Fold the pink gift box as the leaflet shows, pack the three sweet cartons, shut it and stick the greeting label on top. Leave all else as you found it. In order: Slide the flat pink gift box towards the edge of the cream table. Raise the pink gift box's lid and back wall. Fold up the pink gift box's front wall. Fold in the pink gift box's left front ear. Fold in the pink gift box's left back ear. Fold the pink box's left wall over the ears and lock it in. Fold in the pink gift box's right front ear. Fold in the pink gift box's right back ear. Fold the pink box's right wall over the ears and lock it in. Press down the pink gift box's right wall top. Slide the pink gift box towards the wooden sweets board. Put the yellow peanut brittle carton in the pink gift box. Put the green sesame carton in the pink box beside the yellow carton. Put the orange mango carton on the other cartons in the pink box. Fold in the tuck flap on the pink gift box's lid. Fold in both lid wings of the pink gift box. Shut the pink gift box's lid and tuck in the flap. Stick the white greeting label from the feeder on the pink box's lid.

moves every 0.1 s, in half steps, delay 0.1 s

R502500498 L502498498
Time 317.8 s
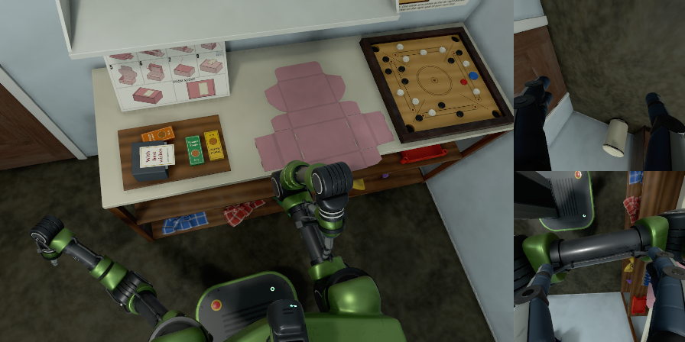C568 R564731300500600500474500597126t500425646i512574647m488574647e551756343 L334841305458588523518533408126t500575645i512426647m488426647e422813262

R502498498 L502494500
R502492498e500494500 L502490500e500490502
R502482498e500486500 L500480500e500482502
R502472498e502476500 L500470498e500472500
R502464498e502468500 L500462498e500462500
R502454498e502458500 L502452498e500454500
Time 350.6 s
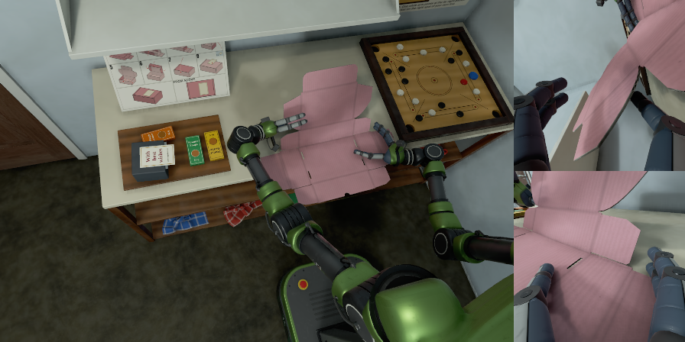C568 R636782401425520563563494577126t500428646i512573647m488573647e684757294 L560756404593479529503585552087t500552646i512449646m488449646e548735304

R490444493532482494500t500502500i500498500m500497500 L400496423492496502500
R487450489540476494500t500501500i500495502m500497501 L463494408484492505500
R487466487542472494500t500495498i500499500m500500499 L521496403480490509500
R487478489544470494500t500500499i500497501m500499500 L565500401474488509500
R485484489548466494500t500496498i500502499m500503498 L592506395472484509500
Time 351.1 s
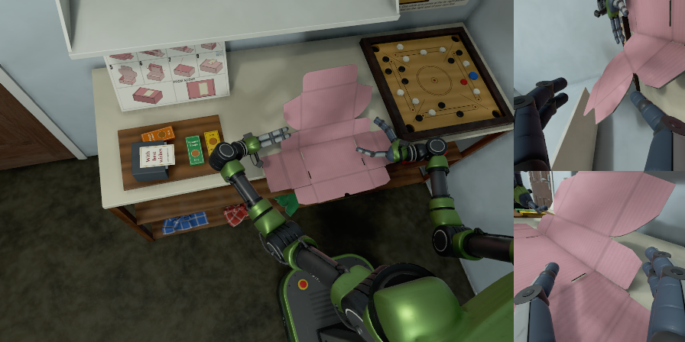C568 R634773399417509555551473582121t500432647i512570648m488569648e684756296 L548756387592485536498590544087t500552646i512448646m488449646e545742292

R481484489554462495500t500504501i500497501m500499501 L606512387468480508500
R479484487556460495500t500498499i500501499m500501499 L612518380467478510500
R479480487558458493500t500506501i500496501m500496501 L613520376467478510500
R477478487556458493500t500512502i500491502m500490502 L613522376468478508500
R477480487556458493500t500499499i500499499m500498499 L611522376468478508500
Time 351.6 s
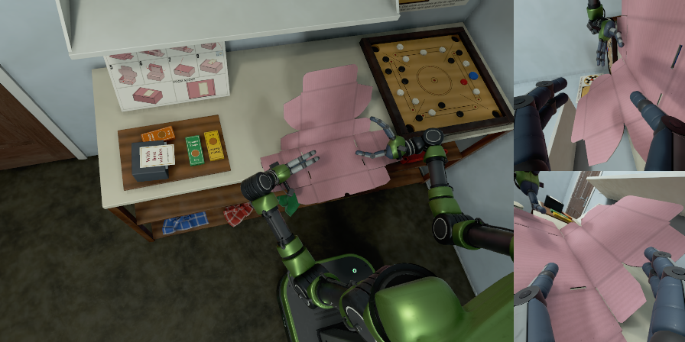C568 R629769396404494527525436573113t500436647i512566648m488566648e684753308 L573760362585504553485598516087t500552646i512448646m488449646e572758256

R477480487556458493500t500501500i500499500m500499500 L611522376468476508500
R479480489556456493500t500492498i500504498m500504498 L608526377470476508500
R479480489556456493500 L608540389474472507500
R481484489556456493500 L601556411480470507500
R483488489556456493500 L585576452490470507500
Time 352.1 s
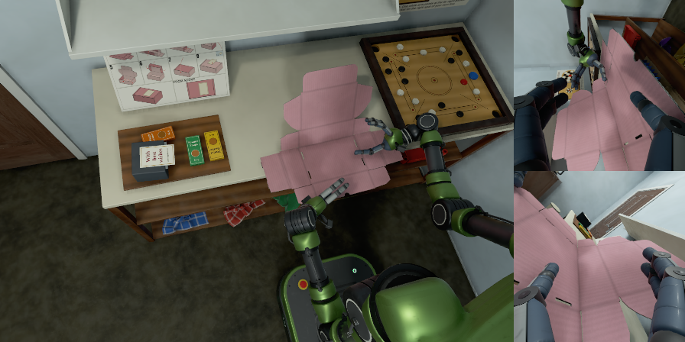C568 R625765393400492496505413548117t500432646i512567647m488567647e683749317 L595767341573520565480598493087t500552646i512448646m488449646e584756229

R485488489556456493500 L562580495498474506500
R486490491555454491500t500507501i500494501m500495501 L532556544502484504500
R486492493553454491500t500502500i500498500m500498500 L509528567
R486494493553452491500t500508502i500493502m500494502 L497506556
R488494493553452491500t500498499i500501499m500501499 L497500528
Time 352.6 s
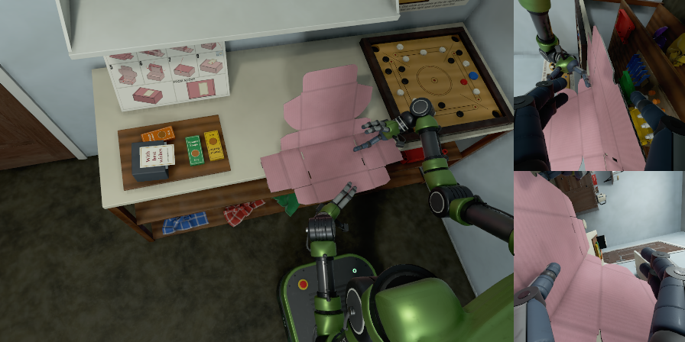C568 R621764391409507459490401504111t500436647i512564647m488564647e678742328 L604779346563524574478597488087t500552646i512448646m488449646e578754220

R488492491551450489500t500502500i500498500m500498500
R488492491549450489500t500511501i500492501m500492501
R486494491547448486500t500498499i500501499m500501499
R486496493545446484500t500498499i500501499m500501499
R484500493543446482500t500503500i500497500m500497500 L500500500
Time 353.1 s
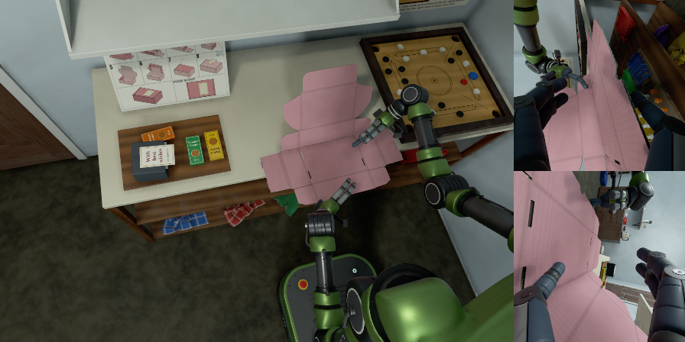C568 R619764389428530437488406468103t500440647i512560648m488560648e674738333 L604779346563524574478597488087t500552646i512448646m488449646e578754221

R484506493539450482500t500499499i500501499m500501499
R488526491529464485500t500508501i500493501m500494501
R494540494516480491500t500498499i500501499m500501499
R498546496
R500536498
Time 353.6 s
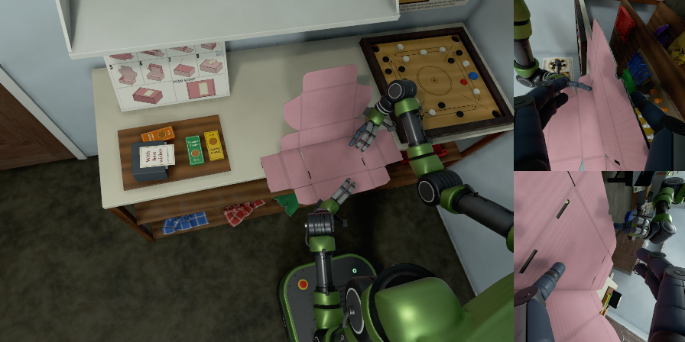C568 R618770387452551429492417445101t500441646i512559647m488559647e667735335 L604779347563524574478597488087t500552646i512448646m488449646e578754221

R500520498
Rt500493499
R498512492498500500500t500489498
R498510492t500487498
Rt500485497
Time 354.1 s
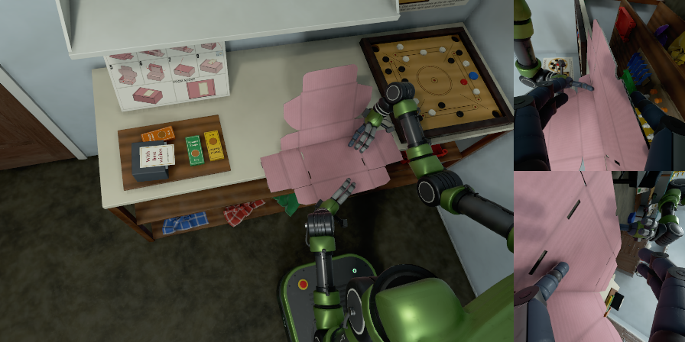C568 R618771388452553430492418443095t500448647i512560646m488560646e667735335 L604779346563524574478597488087t500552646i512448646m488449646e578754221

Rt500483497
Rt500481496 L500498500
Rt500480496 L502482496502502502500
Rt500478495 L503456490504506502500
Rt500477495 L503436490506510504500
Rt500476494 L500426500508512504500
Rt500475494 L495426516508516504500
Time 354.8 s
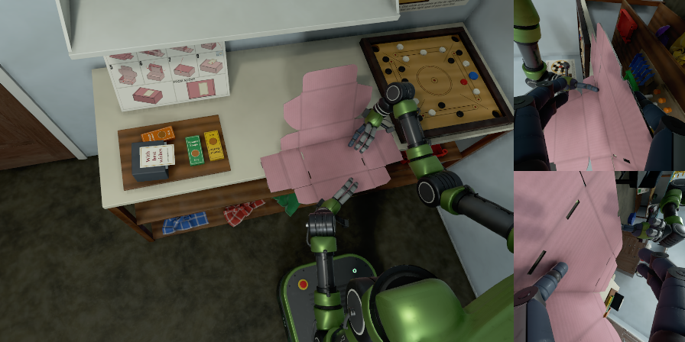C568 R618771388452553430492418443097t500446646i512560646m488560646e666736334 L604772345565523572476597491088t500554646i512448646m488449646e578755222

Rt500473493 L490428534506518502500t500498500
Rt500472493 L487438549504518502500t500496500
Rt500471492 L487450563506518504500t500494500
Rt500470491 L486466573506516504500t500492501
Rt500469490 L484482579508516506500t500490501
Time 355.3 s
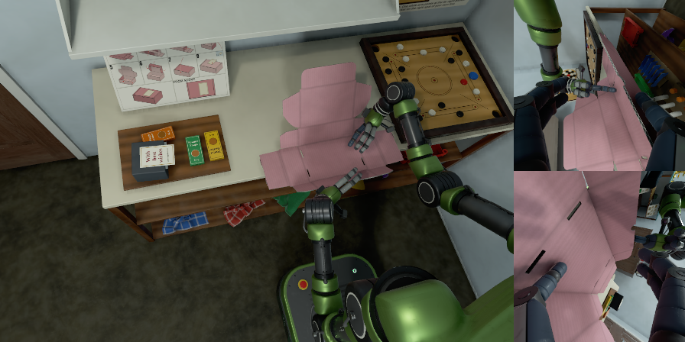C568 R617770388452553430492418443098t500445646i512560646m488560646e666735334 L602760351572523565473596496094t500559644i512448646m488449646e578757235

R505518486504498500500t500470490 L486500575507514510500t500490501
R507524474518494501500t500469490 L490514570507510514500t500491501
R510528464530490500500 L495518552505506514500t500493501
R510530458534490500500t500470490
R512532455534490498500 Lt500499501
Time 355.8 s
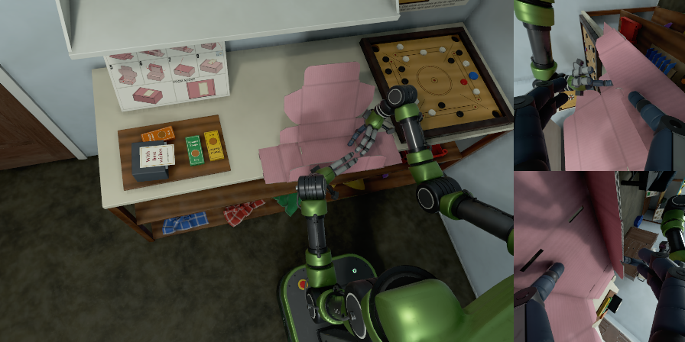C568 R617770386453560436496426433103t500441646i512560646m488560646e667740329 L599760365576526559466594502083t500548645i512448646m488449646e575758252

R514534455532490498500t500472489 Lt500502500
R514536455532488498500t500474490 L502502504502500500500t500504500
R516536457530490498500t500478491 Lt500505500
R514534467520494497500t500482492 L505494486500498494500t500506500
R511528479t500487494 L508484460497494488500t500507500
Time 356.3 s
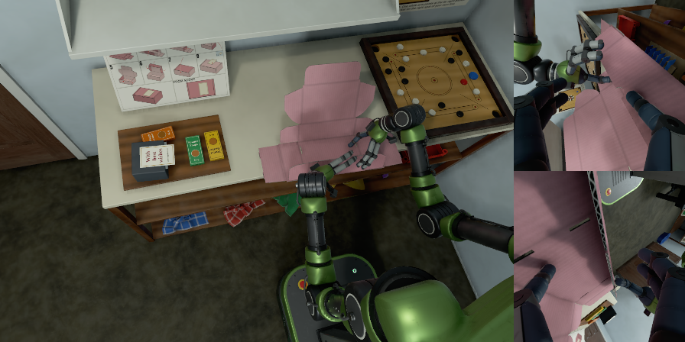C568 R619773378457578455505452412115t500428643i512560646m488560646e671750312 L599760367576527559464593504081t500547646i512448646m488449646e575758253

Rt500493497 L513484435495490486500t500507499
Rt500498499 L516492423493486488500t500506499
Rt500501501 L515500439
Rt500503502m500499500 L512502465498494496500
Rt500512506i500497501m500497501 Lt500499500
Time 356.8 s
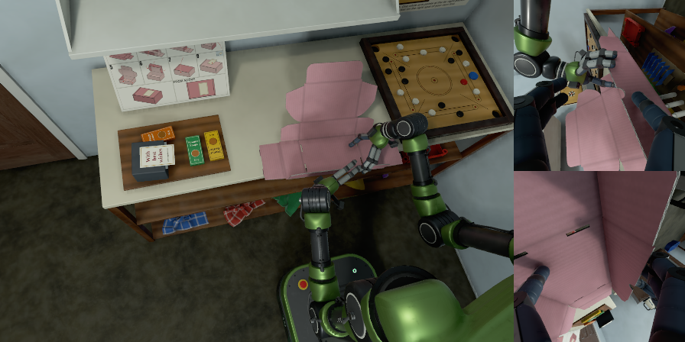C568 R620775376458582460507459409121t500423640i512560646m488561646e672752307 L601758355574523564472596498089t500555645i512448646m488449646e577758240

Rt500513506 Lt500498500
Rt500513505
hold
Rt500511503
L494502496502504502500
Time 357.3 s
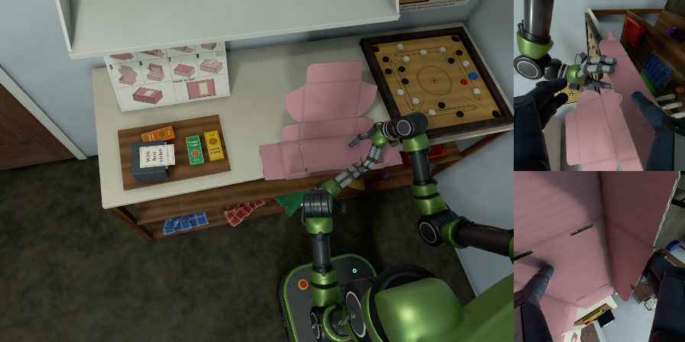C568 R620774377458582461506460409115t500428643i512557647m488561646e672752307 L602758354573522564472596498088t500554645i512448646m488449646e578758238

L476508493508518508500
L456516490515532513500
L445520487521542517500
L441522485523544519500
L441522485523546519500
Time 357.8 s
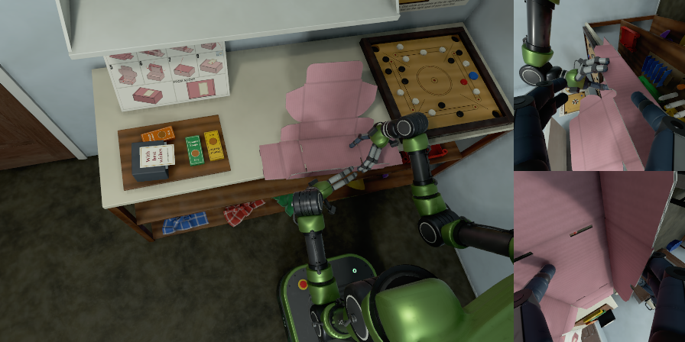C568 R620775377458582461505459409113t500429643i512557647m488561647e672752307 L595761351582523552466593512088t500554645i512448646m488449646e578758242

L441520485523546519500
L441520485523546519500
L439522485523544519500
L433524486523544519500
L425526488521540517500
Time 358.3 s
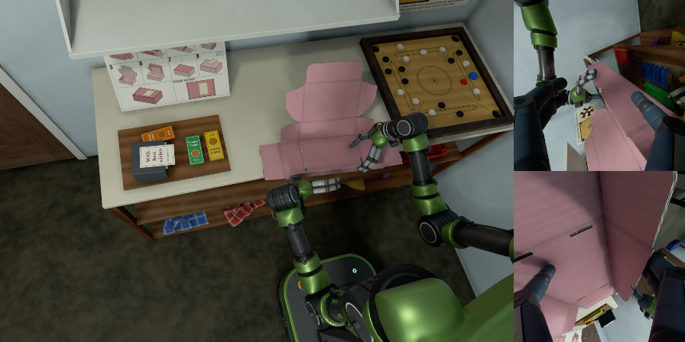C568 R620775377458582461505459409113t500429643i512557647m488561647e672752307 L582766347592529527462584539088t500554645i512448646m488449646e574758252

L414526492515530513500
L414524506510516509500
L434516537
L465506566
L498496586
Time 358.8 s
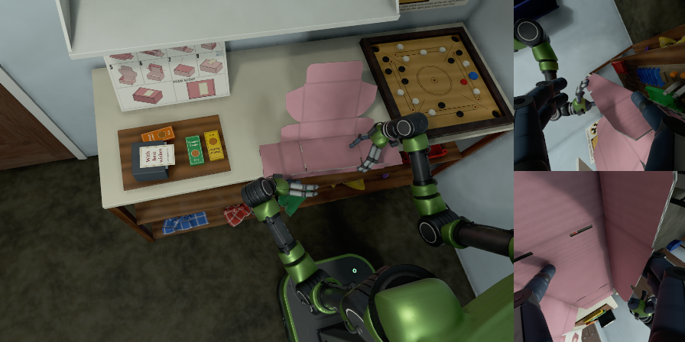C568 R620775377458582461505459409112t500430643i512557647m488561647e672752307 L567771347593534515464577553088t500554645i512448646m488449646e568757260

R503518488486500499500 L524492587
L550490577
L571492558
R503516488 L586496533
L592500505500500500500
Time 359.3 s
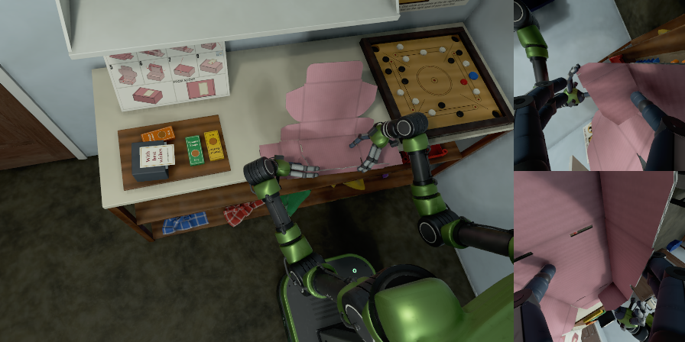C568 R620775377458582461506460409112t500430643i512557647m488561647e672752307 L573770365593534514464577552088t500553645i512448646m488449646e565755272

L587504474
L574504460
L548504466t500500501
L523502481t500499501
hold
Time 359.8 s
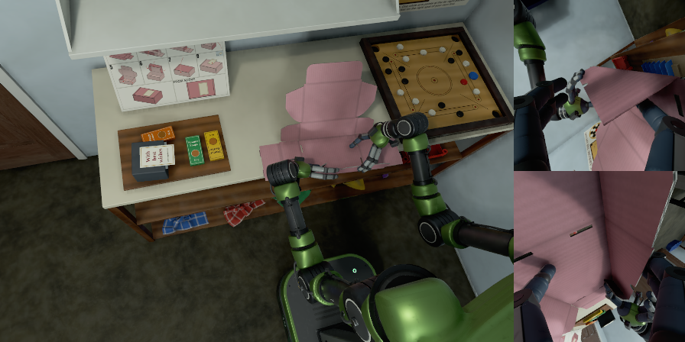C568 R620775377458582461506459409112t500430643i512557647m488561647e672752307 L588770361593535514463577552088t500554645i512448646m488449646e570757265

L492500506
L463496526
L428492538t500499500
L400494527
L387496510
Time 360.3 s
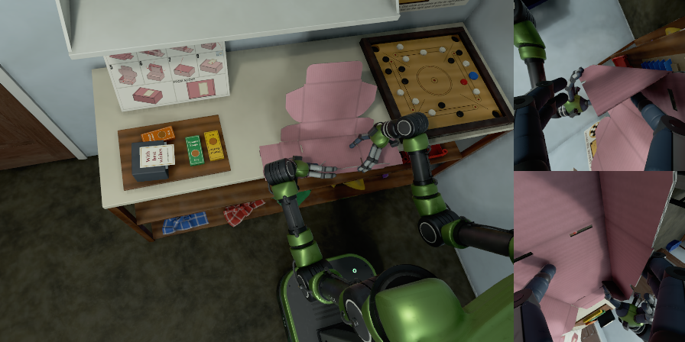C568 R620775377458582461506459409112t500430643i512557647m488561647e672752307 L581770365593534514464577553087t500553646i512448646m488449646e567755271

L389496514
L398494539
L412496578500500502500
L422498606500498504500
L432498623
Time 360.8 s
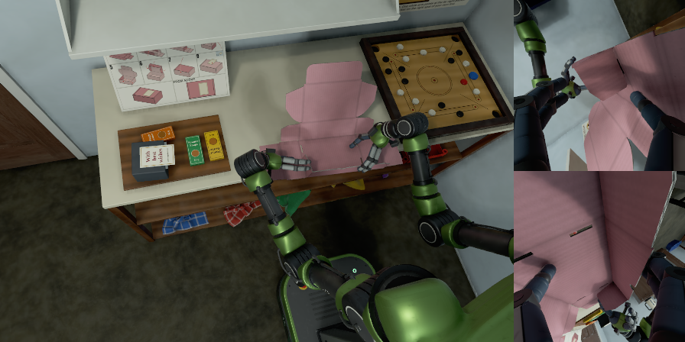C568 R620775377458582461506459409112t500430643i512557647m488561647e672752307 L560769370593534514464577553087t500553646i512448646m488449646e558751280

L441500627
L460502622
L487504605500500500500
L529506566
L557508529
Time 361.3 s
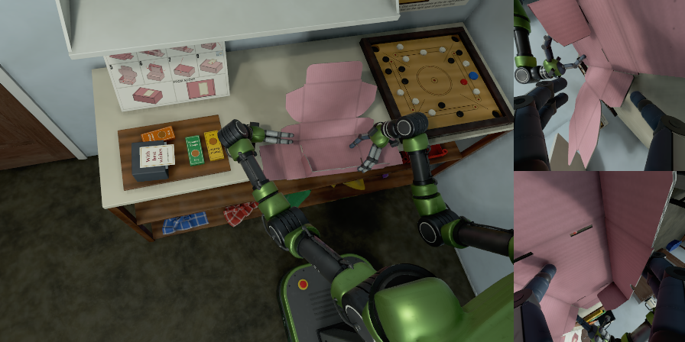C568 R620775377458582461506459409112t500430644i512557647m488561647e672752307 L549770397593534514464577552087t500553646i512448646m488449646e545733306

L552506505
hold
L510500499
hold
hold
